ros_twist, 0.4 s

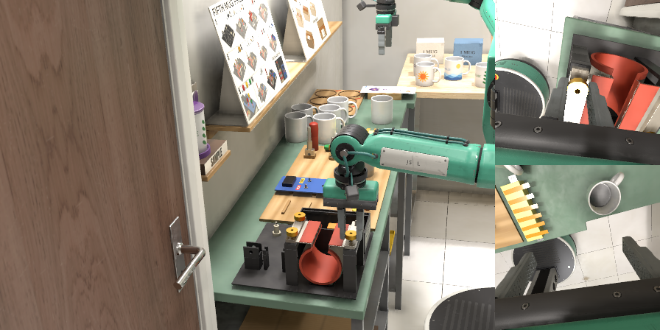R 517 -396 307, 0 0 -100, 0 -100 0, 110. L 374 658 150, 0 -1 -100, 100 10 0, 24. Base. Camera 69 1851 849, 38 -84 -39, -92 -38 -7

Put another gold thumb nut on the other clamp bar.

right_twist: {linear: {x: 0.000, y: 0.000, z: 0.000}, angular: {x: 0.00, y: 0.00, z: 0.00}}
right_gripper: {position: 0.110}
left_twist: {linear: {x: -0.002, y: 0.000, z: -0.006}, angular: {x: 0.00, y: 0.00, z: -0.24}}
left_gripper: {position: 0.000}
cmd_vel: {linear: {x: 0.000, y: 0.000}, angular: {z: 0.000}}
